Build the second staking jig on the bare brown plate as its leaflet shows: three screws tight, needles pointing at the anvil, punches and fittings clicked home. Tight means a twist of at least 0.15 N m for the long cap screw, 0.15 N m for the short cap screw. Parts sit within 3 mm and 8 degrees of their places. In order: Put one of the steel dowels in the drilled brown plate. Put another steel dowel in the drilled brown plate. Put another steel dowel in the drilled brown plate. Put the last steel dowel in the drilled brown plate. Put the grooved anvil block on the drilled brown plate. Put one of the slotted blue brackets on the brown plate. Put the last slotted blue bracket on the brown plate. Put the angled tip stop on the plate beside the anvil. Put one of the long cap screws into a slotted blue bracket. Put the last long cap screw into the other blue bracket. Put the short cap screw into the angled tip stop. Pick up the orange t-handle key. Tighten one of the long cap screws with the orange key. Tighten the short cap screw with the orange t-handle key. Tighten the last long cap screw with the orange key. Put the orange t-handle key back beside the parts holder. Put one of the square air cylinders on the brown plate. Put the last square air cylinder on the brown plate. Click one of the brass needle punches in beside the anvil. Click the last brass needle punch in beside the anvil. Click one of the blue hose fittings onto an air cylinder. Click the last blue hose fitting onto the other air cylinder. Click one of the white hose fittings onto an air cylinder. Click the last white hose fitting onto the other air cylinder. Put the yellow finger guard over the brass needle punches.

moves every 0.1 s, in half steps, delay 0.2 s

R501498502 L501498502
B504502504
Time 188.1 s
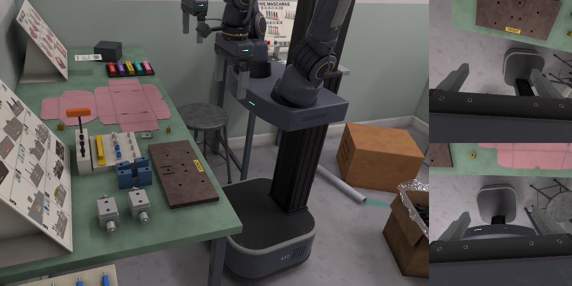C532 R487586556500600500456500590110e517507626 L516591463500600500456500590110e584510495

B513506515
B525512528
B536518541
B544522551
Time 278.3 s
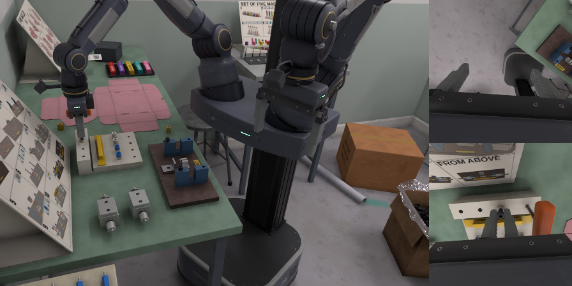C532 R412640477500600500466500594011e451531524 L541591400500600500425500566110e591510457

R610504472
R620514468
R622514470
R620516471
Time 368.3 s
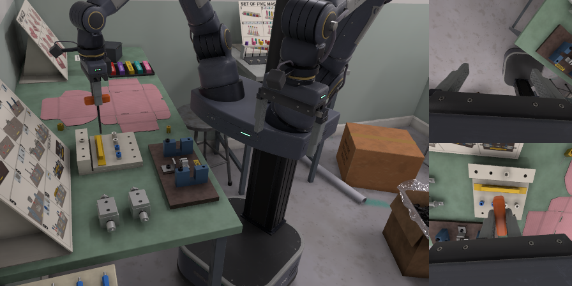C532 R422616481501600501454500589017e470516529 L541591400500600500425500566110e591510457

R448520534501514502500
R477514516
R494506505
hold
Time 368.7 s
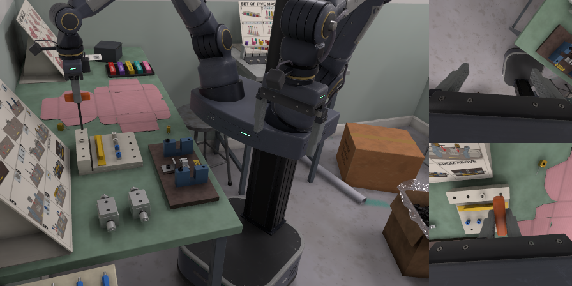C532 R407620490501600501466499594017e462520529 L541591400500600500425500566110e591510457

R503500500
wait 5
R503498500
hold
hold
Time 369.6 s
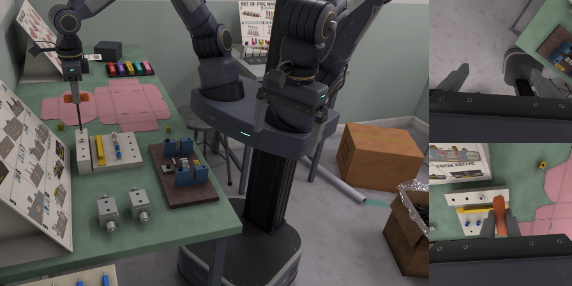C532 R407620490500600501466499594017e461521528 L541591400500600500425500566110e591510457

hold
R502508503498500501500
R504514505496500501500e501502494
R502510503e501502494
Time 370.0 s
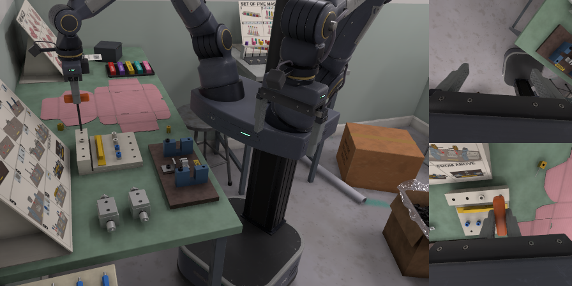C532 R407620490500600501466499594017e462521528 L541591400500600500425500566110e591510457

hold
hold
hold
R501514502
R501530502
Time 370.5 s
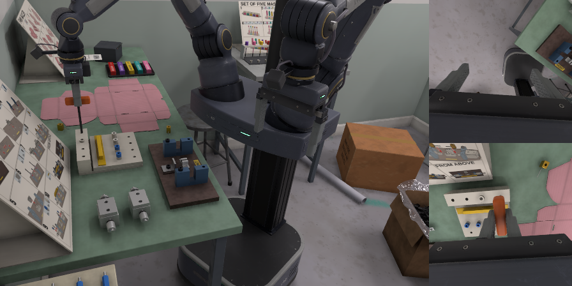C532 R407622490500600499466501594017e462521528 L541591400500600500425500566110e591510457

R501536502
R501532502
R501524502
R501512502
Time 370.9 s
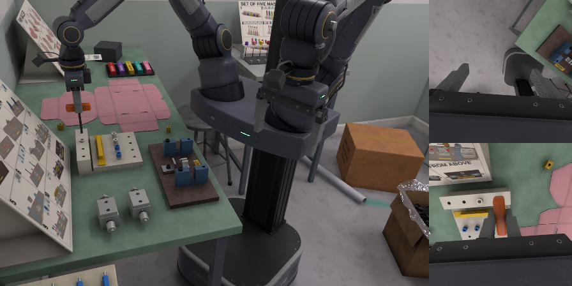C532 R407628490500600499466501594017e460523526 L541591400500600500425500566110e591510457

R502504503
hold
hold
hold
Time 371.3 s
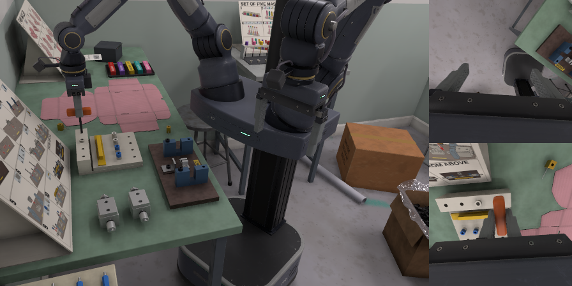C532 R407632490500600499466501594017e459524525 L541591400500600500425500566110e591510457

R501498502500500500514
R501498502500500500510
hold
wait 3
R501486502 L487508506500496500460
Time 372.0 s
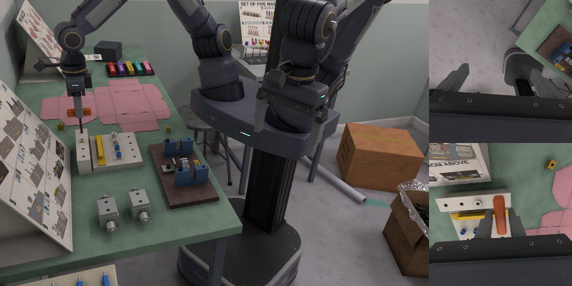C532 R407632490500600499466501594027e459524525 L541591400500600500425500566110e591510457

R501462502 L463524511500488500460
R490452513500504500500 L438542518500480500460
R469460532500510500500 L416558523500470500500
R446484551500516500503 L401566527498462501460
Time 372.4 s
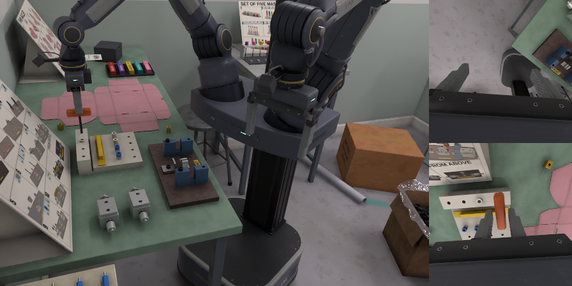C532 R407626490500600499466501594027e460523526 L535595402500600500421500561109e589511455

R428514564500520500500 L399566527498458501471
R422540569500524500500 L400566528500456500500
R428556564500526500500 L401564527500454500500
R441574554500524500500 L403564526500452503500
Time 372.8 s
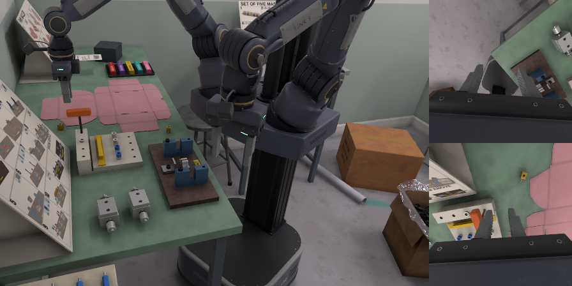C532 R396625500500600499476501597027e456524530 L517607407501600500408500540060e574515447

R457590542500524500500 L401566527500452503500
R474590525501520502500 L402566524498454501500
R489572511500514503500 L400566525498454501500
R498544504 L403566526498456501500
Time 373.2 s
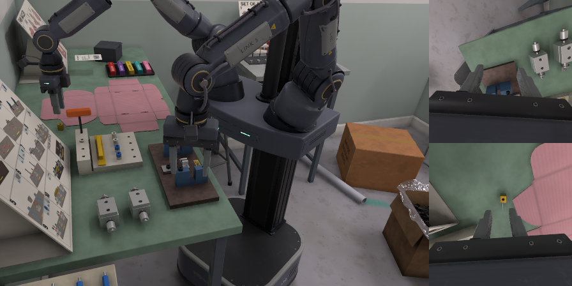C532 R383641512501600499495501600030e444536529 L495622412501600501400501505059e554522443

R502516503500502500500 L406566526500460503500
L418564522500468503500
L443552515498478501500
L466538509498486501500
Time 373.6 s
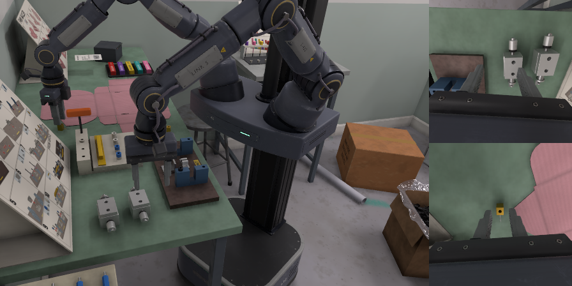C532 R381652514500600500502500600030e440542528 L470639419501600500405501470059e532535445

L490516500
L502504499
hold
hold
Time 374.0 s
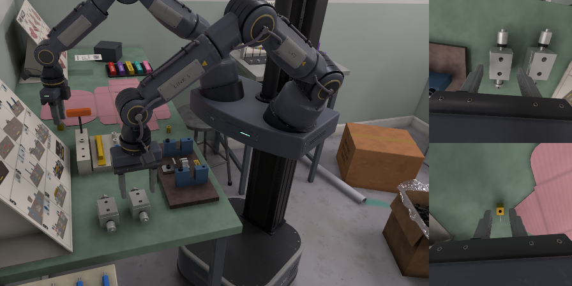C532 R381652514500600500502500600030e440542528 L464646420500600500408500461059e523543447

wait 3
R503498498
L506496501
hold
L503498500
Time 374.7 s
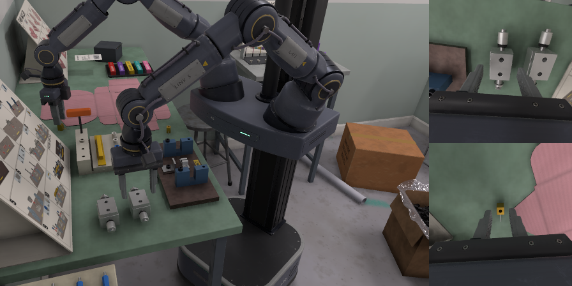C532 R381652513500600500502500600030e440542527 L464646420500600500408500462059e523543446

hold
L502502499
L502522499
L500544500501500502500
L500544500
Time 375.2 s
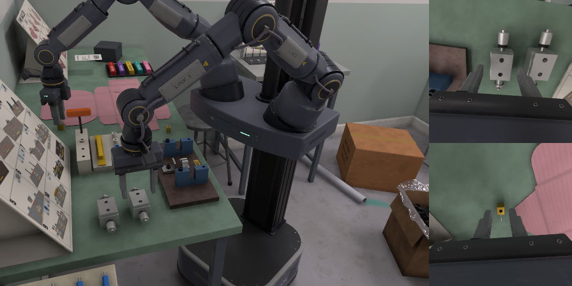C532 R381652513500600500502500600030e440542527 L464647420500600500408500462059e524543446

L503530500
L503514500
hold
hold
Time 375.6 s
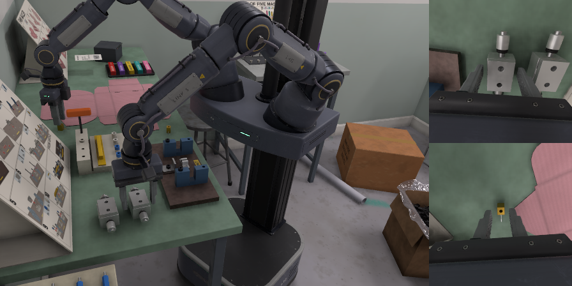C532 R381652513500600500502500600030e440542527 L464655420500600500408500462059e521548445

L503498500500498500460
L503498500500498500460
L501498502500500500460
L501498502500500500460
L503498500500500500490
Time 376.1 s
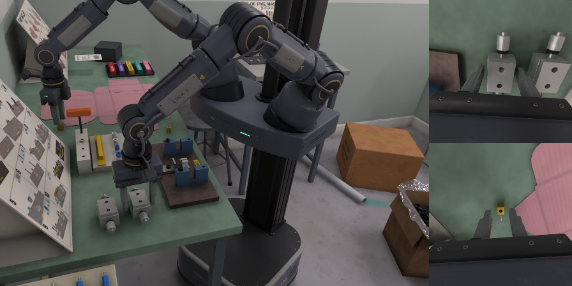C532 R381652513500600500502500600030e440542527 L464655420500600500408500461049e521548445

L503498500500500500490
L503498500500500500490
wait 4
L503486500
L503470500
L507442502500502500500
L516420508
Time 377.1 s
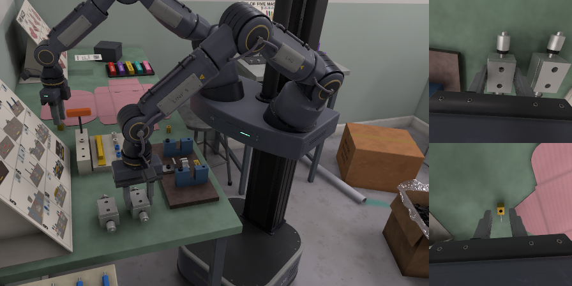C532 R381652513500600500502500600030e440542527 L464655420500600500408500461043e521548445

L538410519500502500500
L562416530500504500500
R503496500 L583444541500504500500e570428514
L598470547500504500500
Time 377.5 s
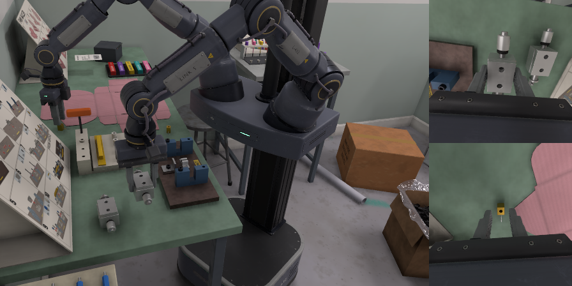C532 R381652513500600500502500600030e440542527 L468639422500600500407500462043e528536448

L601492550500504500500
L598504550500504500500
L577516539
L545524521502502499500
